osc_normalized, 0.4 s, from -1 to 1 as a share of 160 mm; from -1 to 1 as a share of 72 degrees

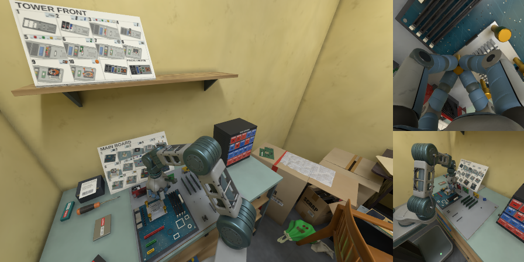R 518 62 83, 0 0 -100, -6 100 0, 10, tips 0 -15 156, 14 0 157, 0 14 157, -15 0 157. Base. Camera 19 118 739, 76 -44 -48, -50 -87 0

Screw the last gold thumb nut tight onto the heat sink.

[0.002, 0.000, 0.000, -0.001, -0.003, -0.641, 1.00, 0.000, 0.030, -0.027, -0.042, 0.000, -0.048, 0.000, -0.039, -0.046, 0.040, 0.000, -0.046, 0.000, 0.000, 0.000]
